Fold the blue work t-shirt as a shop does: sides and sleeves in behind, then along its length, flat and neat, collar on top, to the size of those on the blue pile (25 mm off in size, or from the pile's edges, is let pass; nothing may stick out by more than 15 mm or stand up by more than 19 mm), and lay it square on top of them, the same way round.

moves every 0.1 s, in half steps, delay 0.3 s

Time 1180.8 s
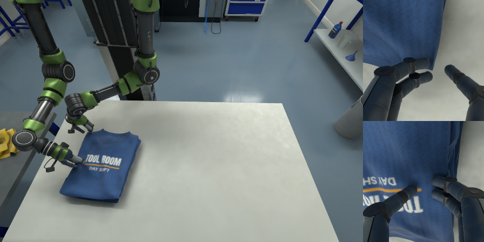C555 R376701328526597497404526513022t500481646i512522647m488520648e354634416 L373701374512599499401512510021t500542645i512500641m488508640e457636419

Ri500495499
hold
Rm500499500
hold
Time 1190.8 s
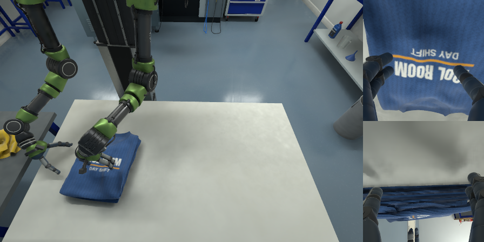C555 R348709340562578501500499600126t500425646i512574647m488574647e352636428 L407689323501600500400501510102t500560646i512441647m488441647e456633401

L491470450501498507500
L489470450499496506500
L488474451499496506500
L488478458500496504500
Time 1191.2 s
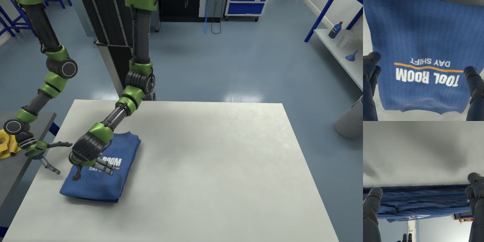C555 R348709340562578501500499600126t500425646i512574647m488574647e352636428 L405684315499600500400499509126t500574645i512427647m488426646e454630394

L490484467
L494488478
hold
L500496496499500502500
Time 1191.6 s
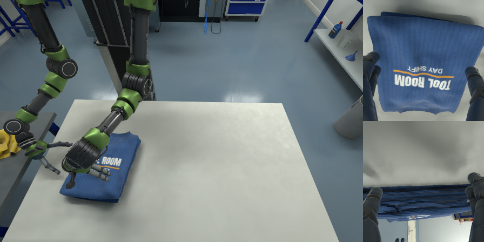C555 R348709340562578501500499600126t500425646i512574647m488574647e352636428 L403680307496600500400496507126t500575645i512427646m488426646e453627387

hold
hold
hold
L506498501
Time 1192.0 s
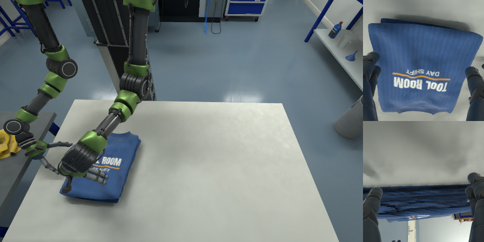C555 R348709340562578501500499600126t500425646i512574647m488574647e352636428 L402679304495600501400495507126t500575645i512427646m488426646e452626384

L513498501499498502500
L525500498500498504500
L538502497502496505500
L551502494501496507500
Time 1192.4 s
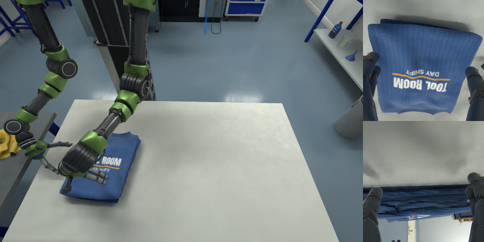C555 R348709340562578501500499600126t500425646i512574647m488574647e352636428 L403679304495600501400495507126t500575645i512427646m488426646e452626384

L558502492501496507500
L562502492501496509500
L562502492501496509500
L560502493501496509500
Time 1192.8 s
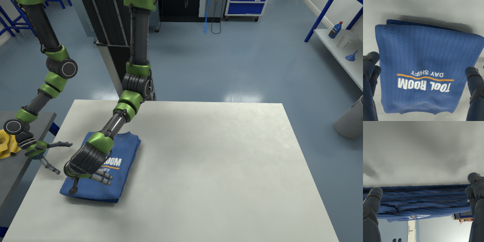C555 R348709340562578501500499600126t500425646i512574647m488574647e352636428 L408679303492600501400492505126t500575645i512427646m488426646e454627385

L555502493501496507500
L544502495501496507500
L529502497
L518500499
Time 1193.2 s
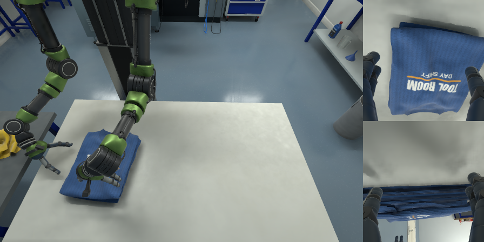C555 R348709340562578501500499600126t500425646i512574647m488574647e352636428 L417680302487599501401487503126t500575645i512427646m488426646e458627386

hold
hold
hold
hold
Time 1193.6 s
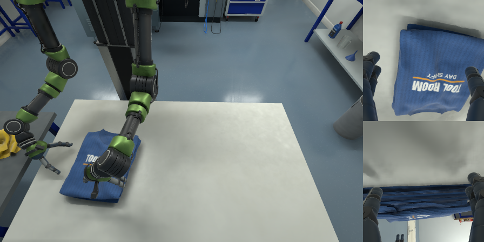C555 R348709340562578501500499600126t500425646i512574647m488574647e352636428 L422680301484599501401484501126t500575645i512427646m488426646e460628386

L502502501t500490500i500509500m500509500
L500506500499502497500t500487500i500512500m500513500
L498514499500502496500t500488500i500512500m500512500
L496520498499504493500t500488500i500511500m500511500
L497530497498504490500t500488500i500512500m500512500
L497536497498506488500t500488500i500512500m500512500
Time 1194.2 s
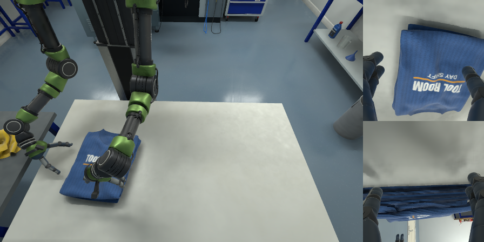C555 R348709340562578501500499600126t500425646i512574647m488574647e352636428 L422681301485599502401485501117t500568646i512434647m488434647e461628386

L497542497497506486500t500488500i500511500m500511500
L496544498497508486500t500488500i500512500m500512500
L496544498497508486500t500488500i500512500m500512500
L496544498498506488500t500488500i500512500m500512500
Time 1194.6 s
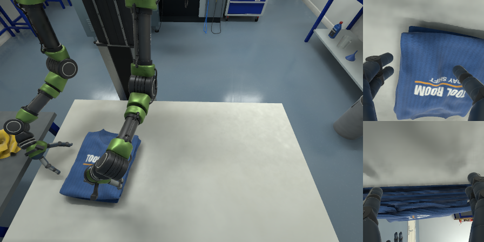C555 R348709340562578501500499600126t500425646i512574647m488574647e352636428 L422685300489599501401489503088t500553645i512448647m488448647e459627384

L498544499498504490500t500488500i500512500m500512500
L498546499499504493500t500488500i500512500m500512500
L499546502499502493500t500488500i500512500m500512500
L499544502498502495500t500488500i500512500m500512500
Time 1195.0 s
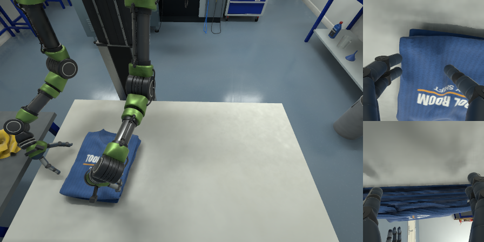C555 R348709340562578501500499600126t500425646i512574647m488574647e352636428 L421692299497600501400497507061t500539646i512461647m488461647e458626382

L499540502498502495500t500488500i500513500m500512500
L499534502t500489500i500512500m500512500
L499526502499502497500t500493497i500506498m500506498
L501518503t500486494i500511496m500512496
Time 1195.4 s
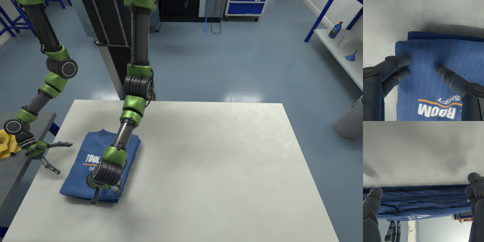C555 R348709340562578501500499600126t500425646i512574647m488574647e352636428 L421699299501600500400501509033t500525646i512475647m488475647e456624380

L501510503t500481491i500515494m500515494
hold
L501498503t500490496
L501492503m500507498
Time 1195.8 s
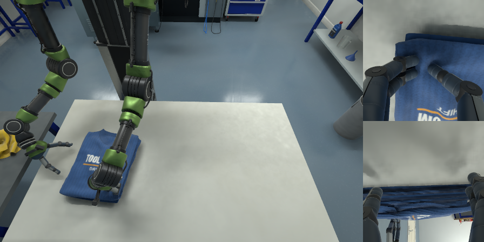C555 R348709340562578501500499600126t500425646i512574647m488574647e352636428 L421704299502600500401502510011t500514643i512486645m488485645e456624379

L498484504t500494498i500507498m500506498
L498476504t500495499m500505499
L497470507t500496499i500505499m500503499
L495468511t500498500i500503499m500502500
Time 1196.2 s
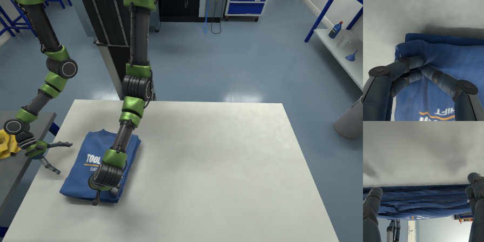C555 R348709340562578501500499600126t500425646i512574647m488574647e352636428 L421704299502600500401503510000t500505641i512492644m488492643e456624379

L490472518t500500501i500502500m500500501
L483474525t500502501i500501500m500499501
L478480530t500503502i500500501m500498501
L476486535i500499501m500498501
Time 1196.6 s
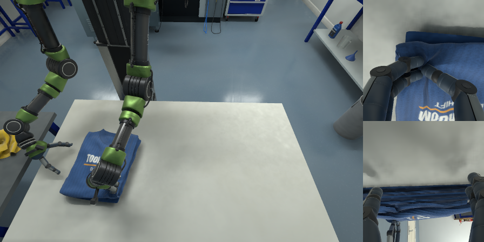C555 R348709340562578501500499600126t500425646i512574647m488574647e352636428 L420700300502600500401502510000t500505641i512492645m488493644e456625381

L473494536t500503502m500497501
L473500538i500499500
L474508539t500506502i500496501m500496501
L476512535
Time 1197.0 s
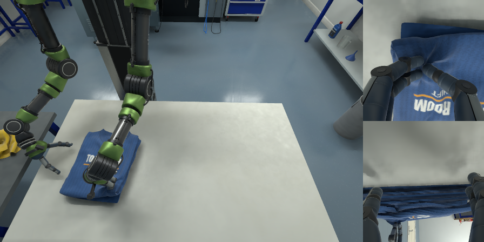C555 R348709340562578501500499600126t500425646i512574647m488574647e352636428 L417697303502600499401503510000t500508643i512492646m488492645e456627385

L481518529
L487522520
L492528514
L496530509
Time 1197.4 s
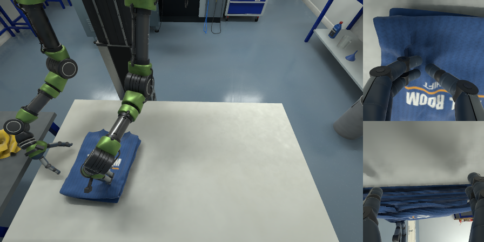C555 R348709340562578501500499600126t500425646i512574647m488574647e352636428 L413698309503600500401503510007t500512645i512489646m488488646e455629389

L498526506
L500520504
Li500499500
L501504503
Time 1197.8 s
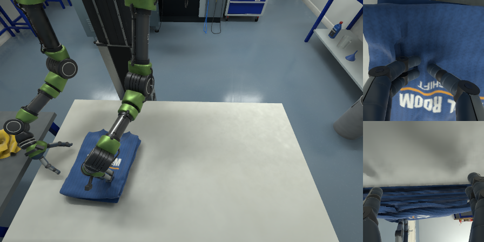C555 R348709340562578501500499600126t500425646i512574647m488574647e352636428 L411702312503600500401503510009t500514646i512488647m488487646e455629391

L501496503
L503486503m500499501
L505472504501500503500
L508458506
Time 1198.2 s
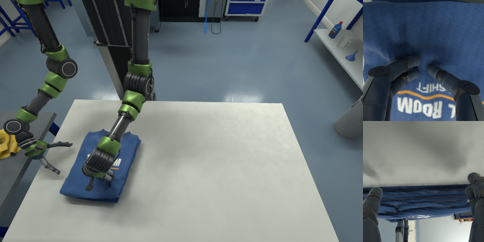C555 R348709340562578501500499600126t500425646i512574647m488574647e352636428 L411704312502600499401502510009t500514646i512488646m488487646e454629390

L514448508501500507500
L519446512501500509500
L520454515501500509500
L518466514501500507500
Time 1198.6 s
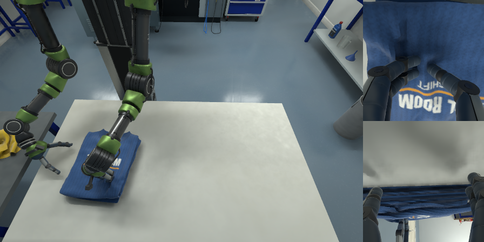C555 R348710340562578501500499600126t500425646i512574647m488574647e352636428 L411701312502600500401502510010t500514646i512487646m488486647e455629391

L513480510
hold
hold
hold
